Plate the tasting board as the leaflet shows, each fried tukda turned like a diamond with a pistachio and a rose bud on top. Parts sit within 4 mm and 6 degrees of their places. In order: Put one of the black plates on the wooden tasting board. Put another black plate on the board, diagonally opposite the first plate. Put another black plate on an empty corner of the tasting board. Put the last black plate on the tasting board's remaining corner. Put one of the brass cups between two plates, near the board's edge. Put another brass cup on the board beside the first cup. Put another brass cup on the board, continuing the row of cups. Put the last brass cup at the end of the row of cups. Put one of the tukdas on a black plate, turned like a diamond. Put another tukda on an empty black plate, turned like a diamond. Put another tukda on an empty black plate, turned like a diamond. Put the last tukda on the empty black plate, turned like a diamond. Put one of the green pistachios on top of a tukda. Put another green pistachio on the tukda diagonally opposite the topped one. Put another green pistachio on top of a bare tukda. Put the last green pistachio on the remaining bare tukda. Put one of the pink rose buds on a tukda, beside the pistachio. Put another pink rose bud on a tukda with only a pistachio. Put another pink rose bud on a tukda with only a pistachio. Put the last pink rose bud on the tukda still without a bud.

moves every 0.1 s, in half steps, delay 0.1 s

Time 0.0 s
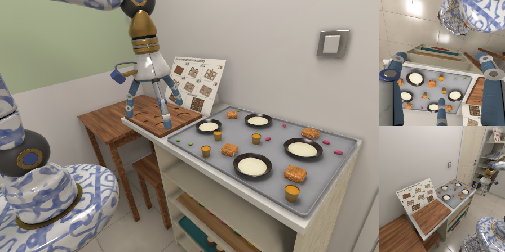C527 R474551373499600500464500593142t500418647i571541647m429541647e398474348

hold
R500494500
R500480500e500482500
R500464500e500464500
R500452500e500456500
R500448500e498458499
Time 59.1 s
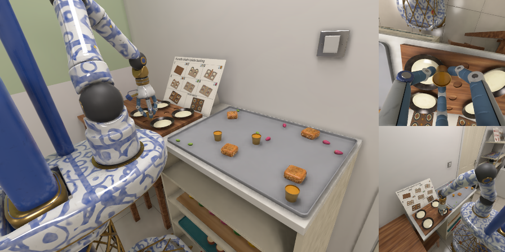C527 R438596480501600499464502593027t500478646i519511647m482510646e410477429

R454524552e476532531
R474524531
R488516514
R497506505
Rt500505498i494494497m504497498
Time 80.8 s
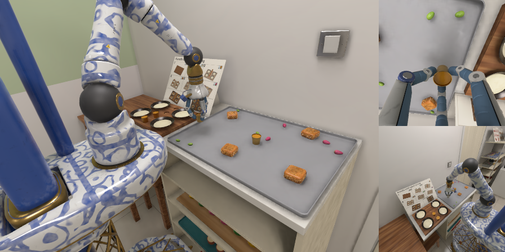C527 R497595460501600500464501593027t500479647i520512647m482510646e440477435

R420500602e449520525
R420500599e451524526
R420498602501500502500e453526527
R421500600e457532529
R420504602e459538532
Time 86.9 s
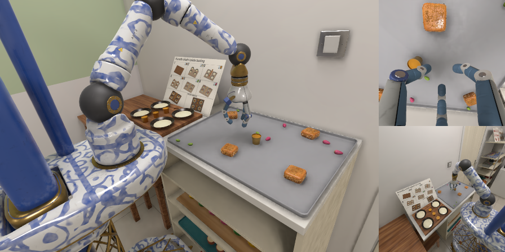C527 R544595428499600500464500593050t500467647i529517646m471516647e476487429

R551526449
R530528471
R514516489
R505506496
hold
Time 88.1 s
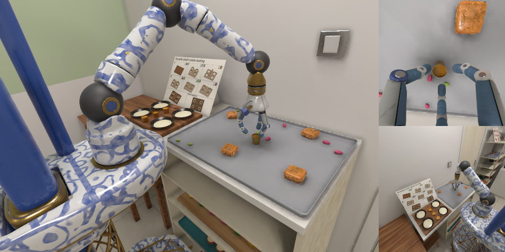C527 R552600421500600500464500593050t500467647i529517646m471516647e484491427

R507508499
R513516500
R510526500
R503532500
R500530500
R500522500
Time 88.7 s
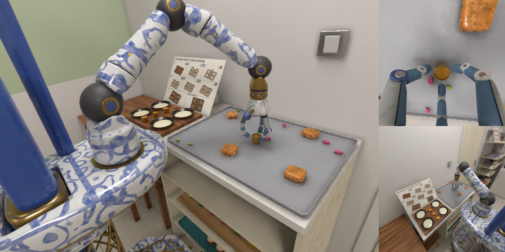C527 R553606421500600500464500593050t500467647i529517646m471516647e488496427

R500510500
R499502498
hold
R500500500
Rt500503500i498499500m503499500
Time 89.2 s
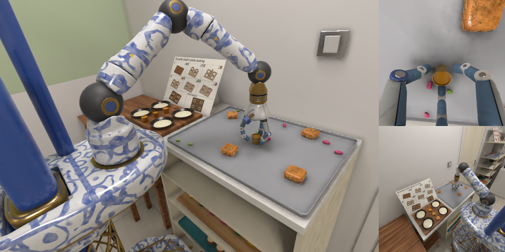C527 R553608420500600500464500593050t500467647i529517646m471516647e489496427

Rt500506500i496498500m505498500
Rm505497500
Rt500506500i496498500m505497500
Rt500506500i496498500m505497500
Rt500506500i496498500m505497500
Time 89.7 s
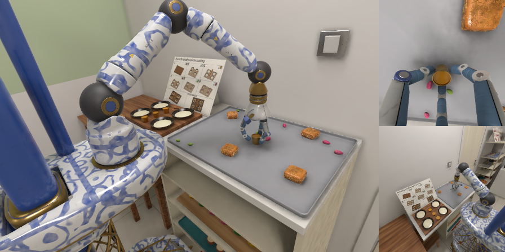C527 R553608421500600500464500593036t500475647i524514646m478513647e489496427

Rt500506500i496498500m505497500
Rt500506500i496498500m505497500
Rt500501500i501500500m502499500
Rt500504498i496497498m505497498
Rt500507496i492494496m509495495
Rt500505497i493496497m506496496
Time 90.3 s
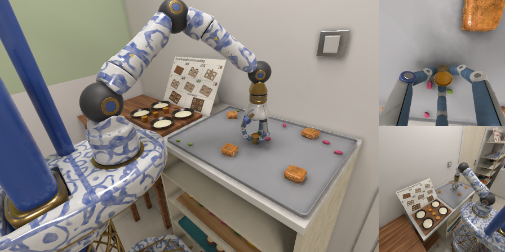C527 R553608421500600500464500593029t500480647i522513646m482511647e489496427

Rm505497497
hold
hold
R500488500e493500508
R498474501e487492506
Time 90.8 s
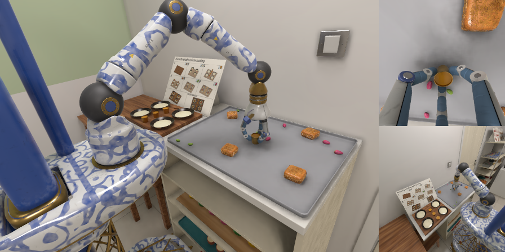C527 R553608421500600500464500593028t500480646i521513646m482511646e488496428

R488462514
R477454529
R452454556
R432460582
R420474596498500501500t500506498i493495497m507496497e428474534
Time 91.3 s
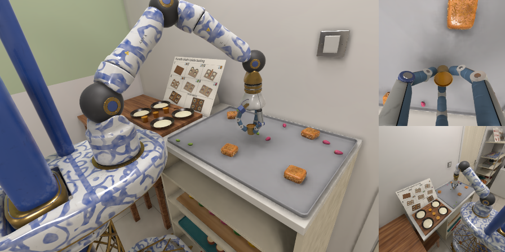C527 R546598429501600500464500593028t500480646i521513646m482511646e476488430

R415486603i492495497e427484537
R414496604m508496497e430490535
R414500601t500506498e435496531
R416500600e438500528
R415500603e440504527
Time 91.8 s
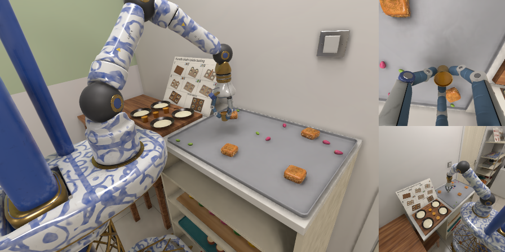C527 R524595456501600499464501593027t500480646i521513646m482511646e458485439

R415500603e441508526
R414500604e444512526
R414500601e447516527
R415498603501500502500e449520525
R414498604e451524526
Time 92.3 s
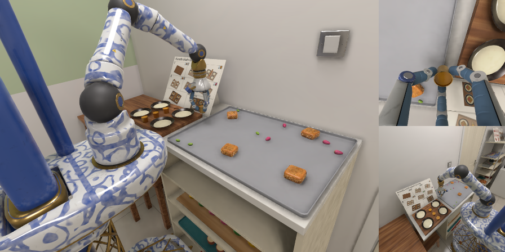C527 R501595483501600499464501593027t500480646i521513646m482511646e442489447

R415500603e457528526
R414504601e458534528
R416506600e464540529
R422512592e471544528
R434518581e478546527
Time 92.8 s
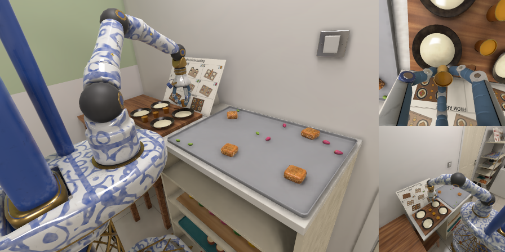C527 R479596510500600499465501593027t500480646i521513646m482511646e432499454

R452524558e487540523
R472524535e494528515
R488516514e498514507
hold
R500500500
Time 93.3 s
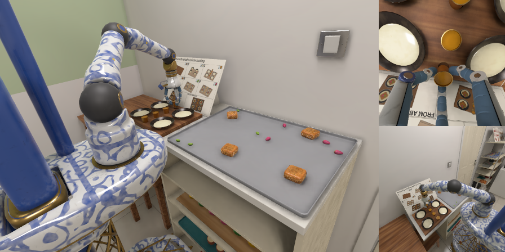C527 R470601521500600499465501593027t500480646i521513646m482511646e430506458

hold
hold
R502508499503500500500
R500516500
R500518500
R500514500
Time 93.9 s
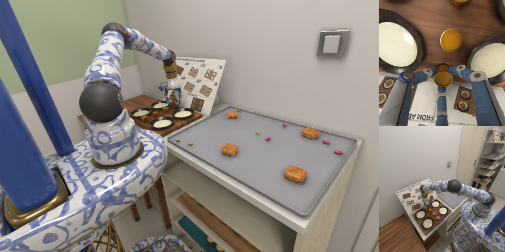C527 R470604521500600501464500593027t500480646i521513646m482511646e430507459

R500510500
R500506500
hold
hold
hold
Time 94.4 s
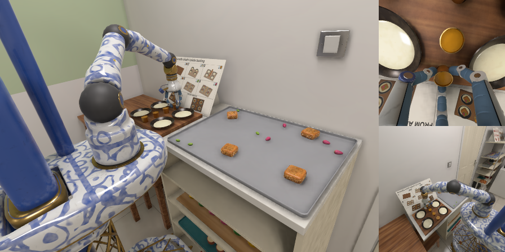C527 R470606521500600501464499593027t500480646i521513646m482511646e430508459

R500500500t500503499i496497499m504498499
Rt500501500i499500500m501500500
Rt500499500i501500500m499500500
Rt500498500i501501500m499501500
Rt500498499i502501499m498501499
Rt500497500i502501500m498501500
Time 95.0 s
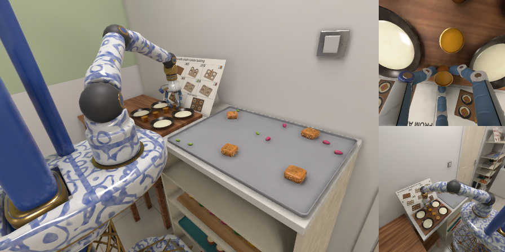C527 R470606521500600501464499593032t500478647i523514646m480512647e430508459

Rt500491500i507503500m493504500
Ri505503500
Ri503501500
Ri499500500
hold
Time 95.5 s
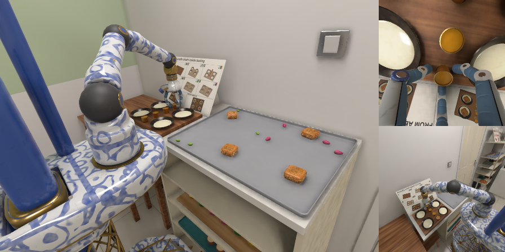C527 R470606521500600501464499593046t500469647i527516646m474516647e430508459

hold
R502484499t500494500i505502500m495503500
R503468498t500489500i510505500m490505500
R514446492t500489500i510505500m490505500
R531434481
R562436459500504500500i503502500e521460478
